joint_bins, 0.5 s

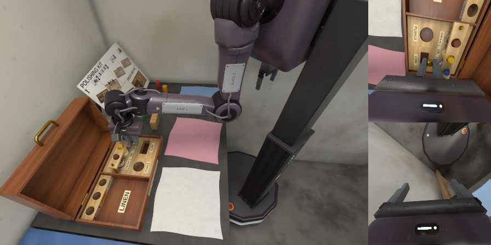R joints -60 23 -16 142 15 -78 13, 152 -189 933, 0 0 -100, 0 100 0, 110. L joints -5 -2 56 108 16 -104 -114, 236 535 940, 1 0 -100, 66 75 0, 15. Torso joints 886. Base. Camera -237 602 1508, 56 -37 -74, -60 -80 -5

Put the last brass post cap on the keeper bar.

128 128 128 128 128 128 128 255 154 171 162 73 113 131 104 1 128 128 128 128
